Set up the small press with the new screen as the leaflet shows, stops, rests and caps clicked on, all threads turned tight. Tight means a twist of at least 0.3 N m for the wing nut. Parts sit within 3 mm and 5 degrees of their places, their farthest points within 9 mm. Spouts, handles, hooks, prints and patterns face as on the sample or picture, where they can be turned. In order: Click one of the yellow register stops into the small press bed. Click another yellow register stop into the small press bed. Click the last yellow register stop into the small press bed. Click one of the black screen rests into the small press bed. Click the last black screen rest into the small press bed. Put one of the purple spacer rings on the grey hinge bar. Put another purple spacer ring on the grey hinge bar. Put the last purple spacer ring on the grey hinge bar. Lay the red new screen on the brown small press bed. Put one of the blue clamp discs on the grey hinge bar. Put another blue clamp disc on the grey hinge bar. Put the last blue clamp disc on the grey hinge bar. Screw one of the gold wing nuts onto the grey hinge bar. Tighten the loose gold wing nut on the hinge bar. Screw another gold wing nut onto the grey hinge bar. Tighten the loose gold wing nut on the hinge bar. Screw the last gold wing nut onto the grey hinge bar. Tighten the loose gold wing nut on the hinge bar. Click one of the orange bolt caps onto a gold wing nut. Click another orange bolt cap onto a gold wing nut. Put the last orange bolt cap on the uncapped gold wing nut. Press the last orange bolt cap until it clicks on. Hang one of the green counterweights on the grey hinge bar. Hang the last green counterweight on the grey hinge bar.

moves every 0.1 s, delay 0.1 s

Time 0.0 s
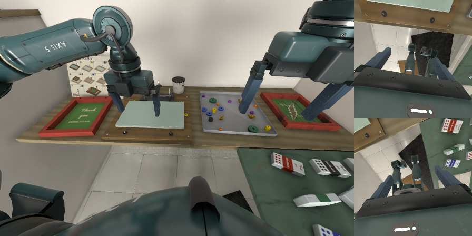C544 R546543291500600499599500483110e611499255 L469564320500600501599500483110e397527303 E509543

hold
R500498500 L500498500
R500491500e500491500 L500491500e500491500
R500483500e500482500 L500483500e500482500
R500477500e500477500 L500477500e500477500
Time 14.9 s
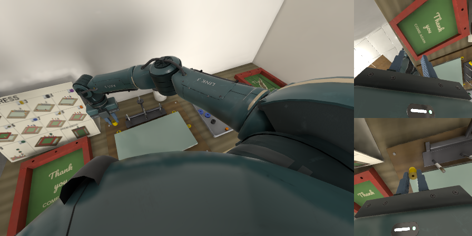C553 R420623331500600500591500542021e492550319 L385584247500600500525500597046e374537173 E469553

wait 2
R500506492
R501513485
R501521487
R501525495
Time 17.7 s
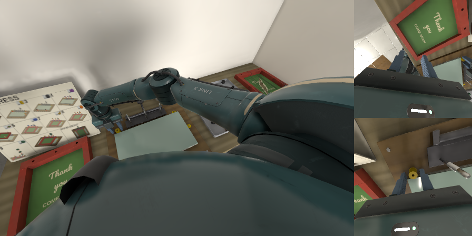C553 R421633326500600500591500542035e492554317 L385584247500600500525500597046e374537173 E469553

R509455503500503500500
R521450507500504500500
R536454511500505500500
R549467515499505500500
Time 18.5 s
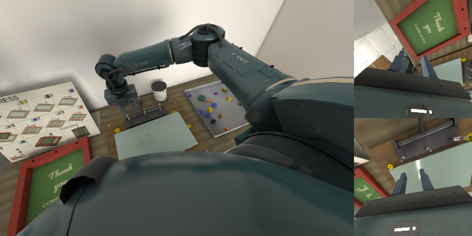C553 R452608336500600500595500531035e529536338 L385584247500600500525500597046e374537173 E469553

R563512520500506499500
R562512519500506500500
R562513519499506500500
R562512519499506499500
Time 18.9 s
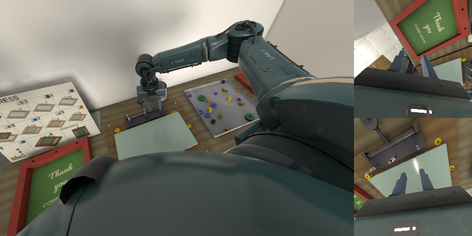C553 R478612344499600500598501522035e555538339 L385585247500600500525500597046e374537173 E469553

R562512520500506499500
R562512520500506499500e551501485
R562512519500505500500e548500482
R561511519500505500500
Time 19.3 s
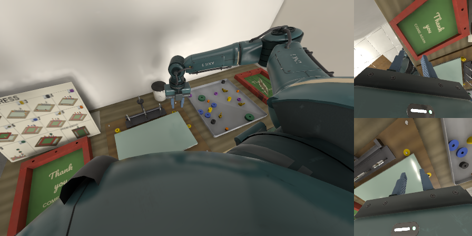C553 R502617351500600500599500514035e572539334 L385585247500600500525500597046e374537173 E469553

R562511519500505499500
R561512519500505499500
R559513519500505500500
R552513516500504500500
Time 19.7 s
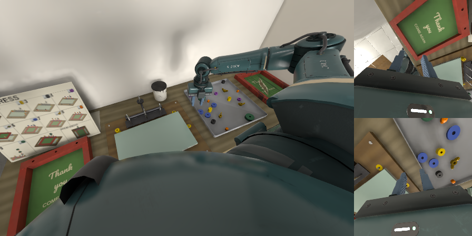C553 R531622360500600500600500506035e593540322 L385584247500600500525500597046e374537173 E469553

R542514513500503499500
R530515509500502499500
R517514506
R508510503
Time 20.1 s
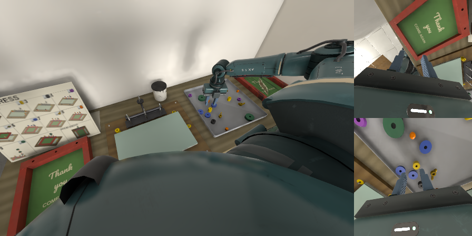C553 R548629365500600500600500502035e597542318 L385584247500600500525500597046e374537173 E469553

R501505501
hold
hold
hold
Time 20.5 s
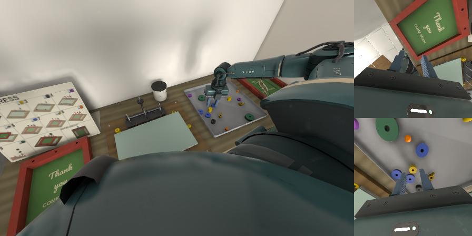C553 R549631366500600500600500502035e597542319 L385584247500600500525500597046e374537173 E469553

hold
R500510499
R499520499
R500522499
R500518500
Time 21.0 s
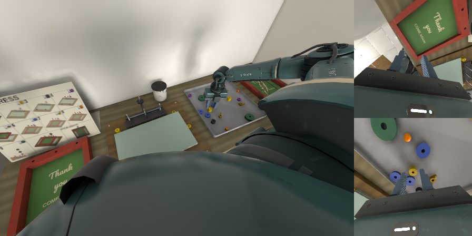C553 R548637365500600500600500502035e595544320 L385584247500600500525500597046e374537173 E469553

R500510500
hold
hold
R500500500500500500465
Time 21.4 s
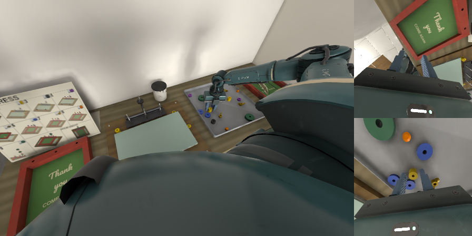C553 R548640365500600500600500502035e594544321 L385584247500600500525500597046e374537173 E469553

hold
hold
hold
R500498500
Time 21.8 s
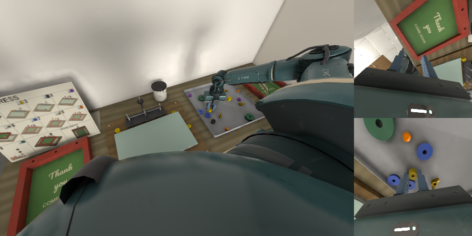C553 R549640365500600500600500502021e594544321 L385584247500600500525500597046e374537173 E469553

R500491500
R499481500e505492497
R495469499500498500500e507489495
R488460499500495500500
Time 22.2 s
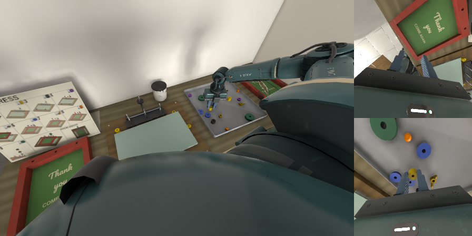C553 R548631365500600500600500503021e596541319 L385584247500600500525500597046e374537173 E469553

R471464498500492500500
R455475497500490500500
R445487496500488500500
R442495496500488500500
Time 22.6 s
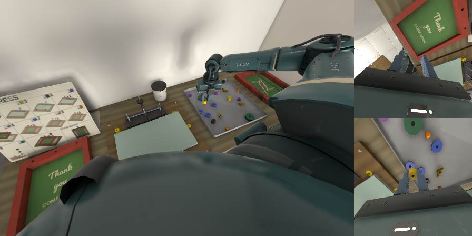C553 R531620364500600500598500517021e590539325 L385584247500600500525500597046e374537173 E469553

R442499495500488500500e459498525
R442501495500488500500
R445502496500489500500
R450504497500490500500
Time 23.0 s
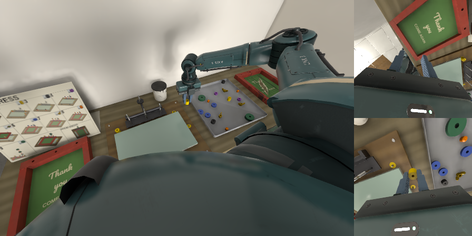C553 R506620362501600500594499534021e571540335 L385584247500600500525500597046e374537173 E469553

R459507497500492501500
R469509498500495501500
R481510499
R491510499500499500500
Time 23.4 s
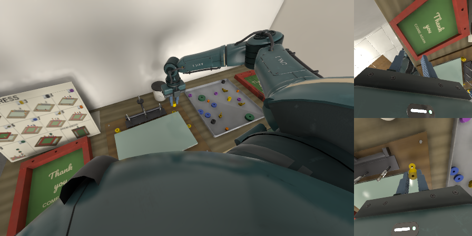C553 R492624361500600500591500542021e559542338 L385584247500600500525500597046e374537173 E469553

R497506499
R500502500
hold
hold
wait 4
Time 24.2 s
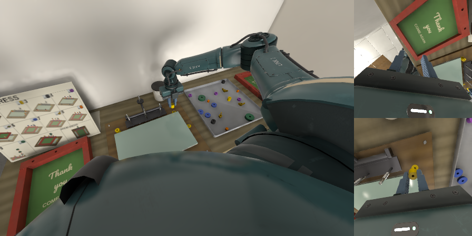C553 R492625361500600500591500542021e558543338 L385584247500600500525500597046e374537173 E469553

R504507498
R507515496
R506519496
R502519498
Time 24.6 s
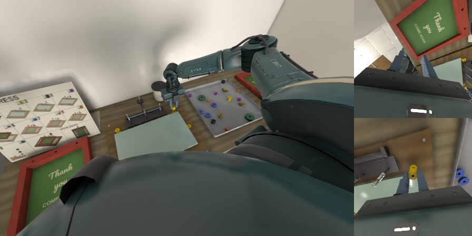C553 R493629360500600500591500542021e559544338 L385584247500600500525500597046e374537173 E469553

R500519500
R500517501
R500515500e496503500
R500514500
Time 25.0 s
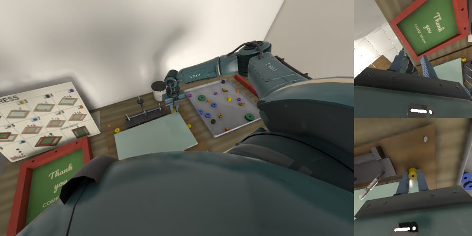C553 R494636360500600500591500542021e558548338 L385584247500600500525500597046e374537173 E469553

hold
R501514500
hold
hold
R501510500
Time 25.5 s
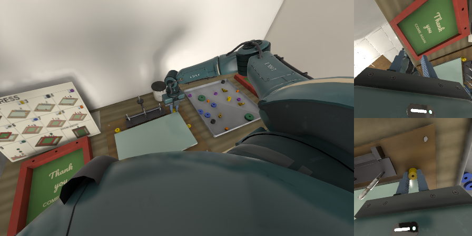C553 R493636361500600500591500542021e557548339 L385584247500600500525500597046e374537174 E469553

R500505500
R500502500
R500499500
hold
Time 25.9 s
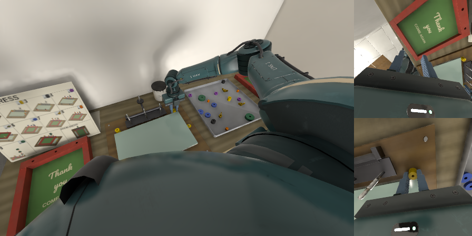C553 R494636360500600500591500542021e558547338 L385584247500600500525500597046e374537173 E469553

R500498500
hold
hold
R500498500500500500514
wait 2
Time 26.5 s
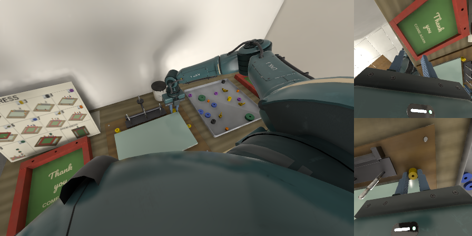C553 R494635360500600500591500542033e558547338 L385584247500600500525500597046e374537173 E469553

hold
R500496500
R501487500500501500500
R511482503500504500500
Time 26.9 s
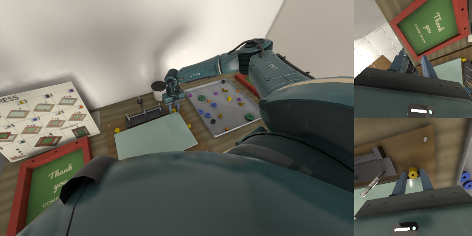C553 R494633360500600500591500542035e558546338 L385584247500600500525500597046e374537173 E469553

R529483509500508500500
R545489514500513500500
R554494516500516500500
R557497516500518500500
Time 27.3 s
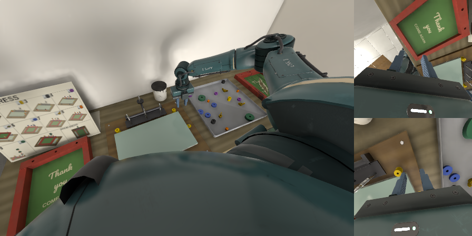C553 R511628365500600500597500525035e573543334 L385584247500600500525500597046e374537173 E469553

R557499517500519500500
R557499517500520500500
R557499517500521500500e528495484
R557498517500521500500
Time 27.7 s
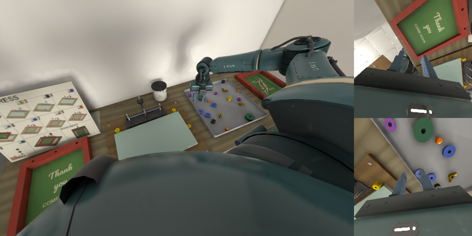C553 R535627372500600500600500496035e587541326 L385584247500600500525500597046e374537173 E469553

R557498518500521500500
R557499517500520500500
R557499517500519499500
R555499516500518499500
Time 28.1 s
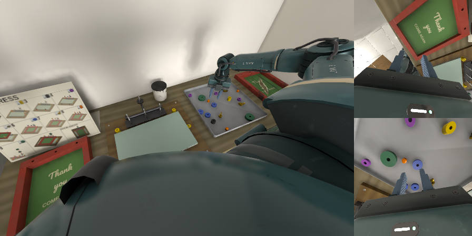C553 R557626379499600500595501469035e594541321 L385584247500600500525500597046e374537173 E469553

R552500515500516500500
R545503514500513500500
R537506512500510500500
R525508508500506499500
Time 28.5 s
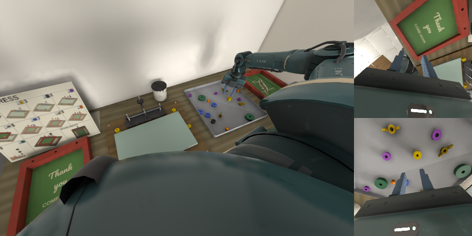C553 R579627386499600500585500448035e597542319 L385584247500600500525500597046e374537173 E469553

R514510504500503499500
R506508502
R502504501
hold
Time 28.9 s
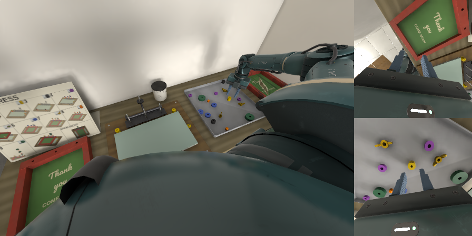C553 R584630387500600500584500445035e596544320 L385584247500600500525500597046e374537173 E469553

hold
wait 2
R502505504500503500500
R504510507500505500500
R503516506500505500500
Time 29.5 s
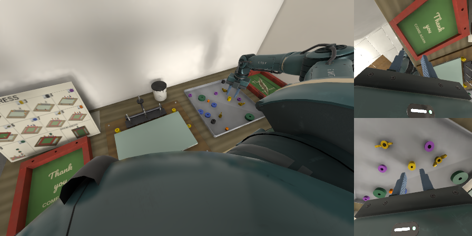C553 R584632388500600500582500443035e594545321 L385584247500600500525500597046e374537173 E469553

R501520503
R501517501500501500500
R500512500
R500506500
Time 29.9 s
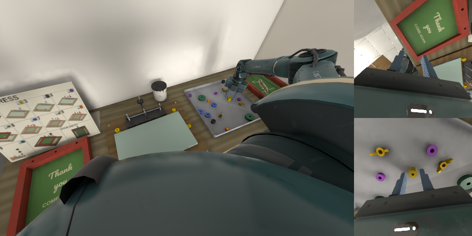C553 R585639389500600500580500440035e591548323 L385584247500600500525500597046e374537173 E469553

hold
hold
hold
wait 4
R501499500500500500465
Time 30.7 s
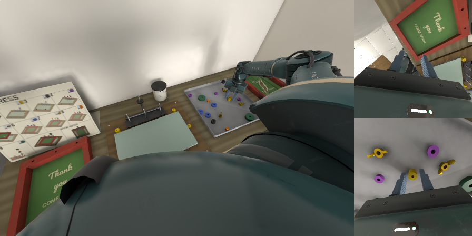C553 R585640389500600500580500440035e590549323 L385584247500600500525500597046e374537173 E469553

hold
R500500500
hold
hold
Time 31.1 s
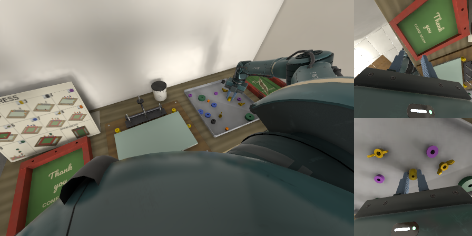C553 R585640389500600500580500440020e591548323 L385584247500600500525500597046e374537173 E469553

hold
R500495500e501493499
R500486500
R497473497500502501500
R491462493500504501500
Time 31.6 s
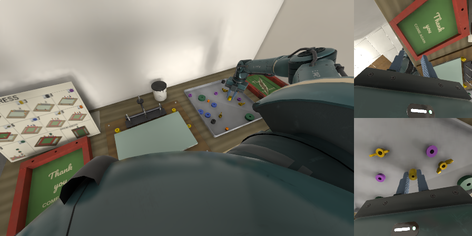C553 R585636389500600500580500440020e593545322 L385584247500600500525500597046e374537173 E469553

R481460485500506500500
R467469474500507500500
R457482466500508500500
R453492463499509500500
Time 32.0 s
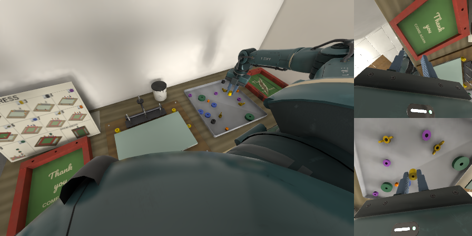C553 R577622383500600500575500434020e600540316 L385584247500600500525500597046e374537173 E469553

R452497463499510500500
R451499463500511500500
R451500462500511501500
R451500462500510501500
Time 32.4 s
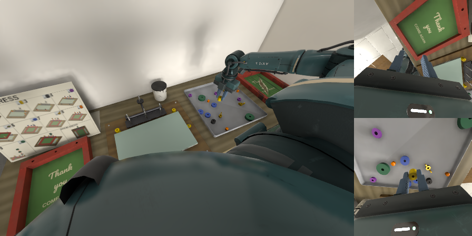C553 R554619365501600501563500423020e603540313 L385584247500600500525500597046e374537173 E469553

R451499463499510501500e490499512
R452499463499510500500e484497517
R453500463500510500500
R455503465500509501500
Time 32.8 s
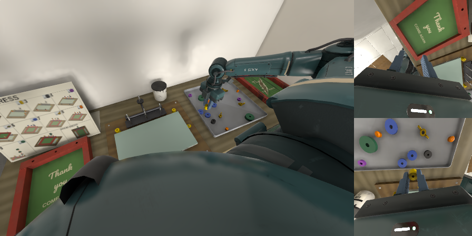C553 R533619348501600500551500414020e596539320 L385584247500600500525500597046e374537173 E469553

R461507470500507501500
R470512476500505500500
R480514484500504500500
R490514492
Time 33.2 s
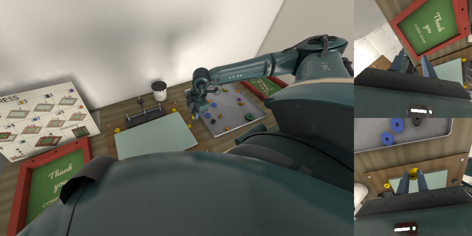C553 R519622337500600500544500410020e589541326 L385584247500600500525500597046e374537173 E469553

R496511498
R499505500
hold
hold
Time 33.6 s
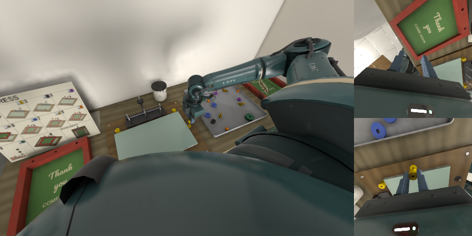C553 R516626335500600500542500409020e585543328 L385584247500600500525500597046e374537173 E469553

hold
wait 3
R498508500
R497515499e491502505
R497518499
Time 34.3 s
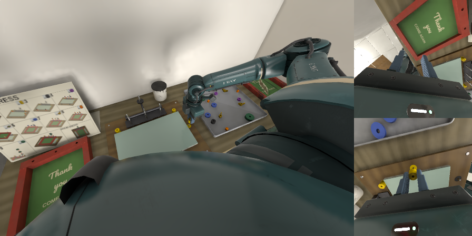C553 R515628335500600500542500409020e584543329 L385584247500600500525500597046e374537173 E469553

R498517500
R500517500
R500515500
R501513500
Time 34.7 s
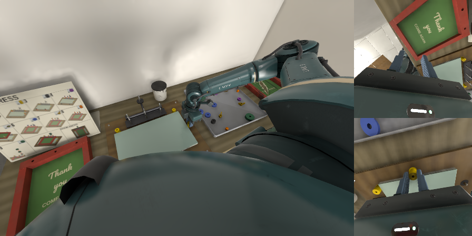C553 R515635335500600500542500409020e581545330 L385584247500600500525500597046e374537173 E469553

R501514500
R501515500
hold
hold
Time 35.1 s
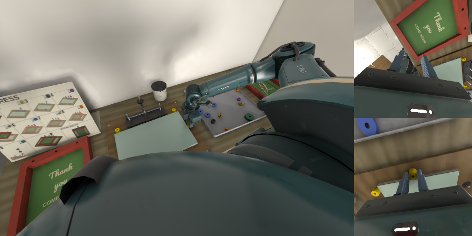C553 R515636336500600500542500409020e581546331 L385584247500600500525500597046e374537174 E469553

R500509500
R500505500
R500502500
R500499500
hold
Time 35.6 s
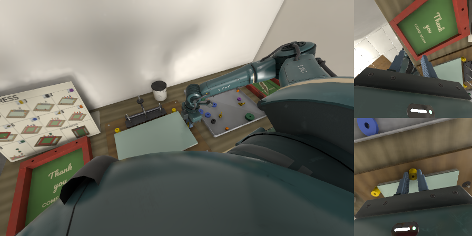C553 R515636335500600500542500409020e581546330 L385584247500600500525500597046e374537173 E469553

hold
hold
R500499500500500500518
hold
hold
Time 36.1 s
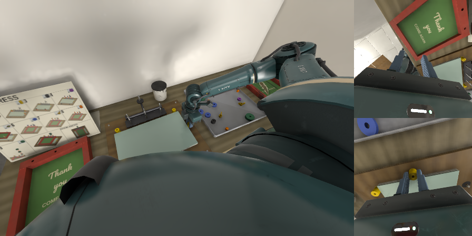C553 R515636335500600500542500409022e581546330 L385584247500600500525500597046e374537173 E469553

hold
R500498500
R501489501500498500500
R507481502500494500500
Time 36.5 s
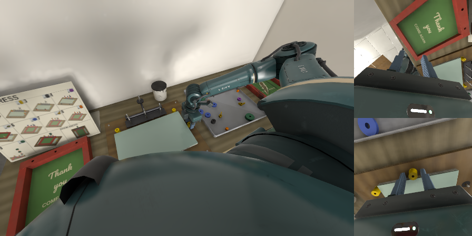C553 R515635335500600500542500409038e582545329 L385584247500600500525500597046e374537173 E469553

R526482506500482500500
R546487511500469500500
R557494513499461499500
R558499513499459499500
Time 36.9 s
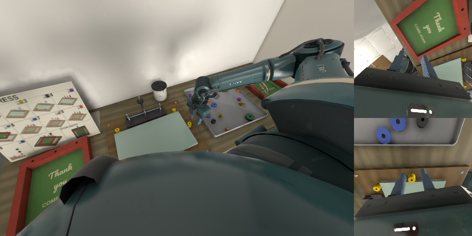C553 R528628339500600500569501428038e597541319 L385584247500600500525500597046e374537173 E469553

R550504512500466499500
R540508510500475499500
R525511506500486499500
R513511503500494500500
